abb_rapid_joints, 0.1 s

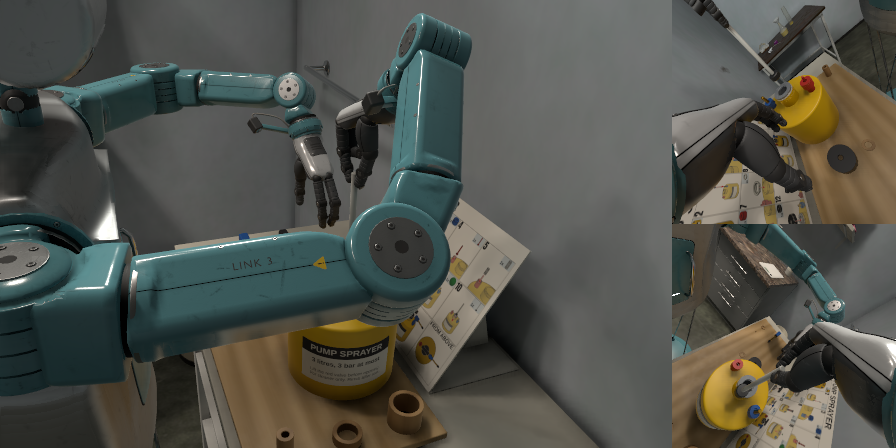R joints 94 12 -54 76 103 -94 -34, 462 10 392, -1 1 -100, -21 98 1, 0, tips 15 37 124, 16 58 125, 6 44 67. L joints 93 58 -84 97 114 -66 -46, 480 222 236, 0 0 -100, -16 99 0, 87, tips 15 4 124, 24 -97 126, 6 -98 125. Torso joints 327. Base. Camera 143 -644 696, 36 81 -47, 92 -39 5
T_ROB_R: MoveAbsJ [94.5,11.7,-53.6,76.0,102.7,-94.2,-33.7], vmax, fine, tool0;
T_ROB_R: g_MoveTo 0.0;
T_ROB_R: Set_thumb [15.2,37.1,124.4];
T_ROB_R: Set_index [15.9,57.8,125.4];
T_ROB_R: Set_middle [6.4,43.8,67.0];
T_ROB_L: MoveAbsJ [92.5,57.8,-83.8,97.1,114.3,-66.0,-46.3], vmax, fine, tool0;
T_ROB_L: g_MoveTo 86.9;
T_ROB_L: Set_thumb [15.3,4.1,124.3];
T_ROB_L: Set_index [23.9,-97.4,125.5];
T_ROB_L: Set_middle [6.2,-98.1,125.3];
Set_torso [327.0];
Set_base [0.0,0.0,0.0];

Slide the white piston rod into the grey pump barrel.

T_ROB_R: MoveAbsJ [96.0,5.7,-54.0,65.8,103.8,-97.1,-44.2], vmax, fine, tool0;
T_ROB_R: Set_thumb [15.9,42.2,122.8];
T_ROB_R: Set_index [16.7,52.9,123.7];
T_ROB_R: Set_middle [6.3,43.7,66.7];
T_ROB_L: MoveAbsJ [92.5,57.6,-83.8,96.9,114.2,-66.0,-46.2], vmax, fine, tool0;
T_ROB_L: g_MoveTo 87.1;
T_ROB_L: Set_thumb [15.3,4.8,124.7];
T_ROB_L: Set_index [23.8,-97.4,125.6];
T_ROB_L: Set_middle [6.2,-98.0,125.3];
Set_base [0.1,0.0,0.0];
